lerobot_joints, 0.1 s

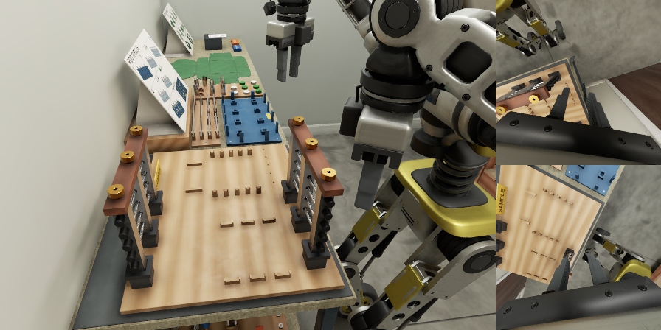R joints 146 39 -119 111 -48 87 113, 351 -156 1159, 0 0 -100, -80 -60 0, 34. L joints 115 65 -80 111 -66 115 -159, 349 287 1160, 0 0 -100, 53 84 -1, 34. Torso joints 421. Base. Camera 538 584 1419, -10 -82 -57, -99 12 -1
{"right_j1.pos": 146.0, "right_j2.pos": 39.3, "right_j3.pos": -118.6, "right_j4.pos": 111.2, "right_j5.pos": -48.1, "right_j6.pos": 87.2, "right_j7.pos": 112.5, "right_grip.pos": 31, "left_j1.pos": 114.7, "left_j2.pos": 64.5, "left_j3.pos": -80.1, "left_j4.pos": 111.4, "left_j5.pos": -66.2, "left_j6.pos": 115.1, "left_j7.pos": -159.0, "left_grip.pos": 30, "t1.pos": 421.1, "forward.pos": 0.0, "left.pos": 0.0, "turn_left.pos": 0.0}

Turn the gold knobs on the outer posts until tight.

{"done": true}
